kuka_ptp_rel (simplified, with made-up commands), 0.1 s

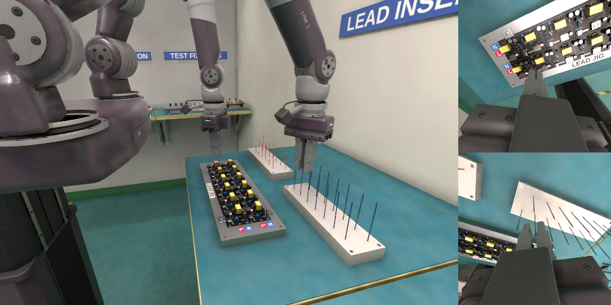R joints -13 47 12 84 0 37 -19, 510 -81 108, 0 0 -100, 54 -84 0, 12. L joints -15 19 35 117 -2 8 -15, 327 121 92, 0 1 -100, -53 -85 0, 0. Torso joints 880. Base. Camera 228 -516 326, 20 92 -35, 97 -22 -2

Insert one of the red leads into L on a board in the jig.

R: PTP_REL {A1 0.00, A2 0.06, A3 0.07, A4 0.01, A5 0.00, A6 -0.14, A7 0.00}
L: GRIP(0.0)
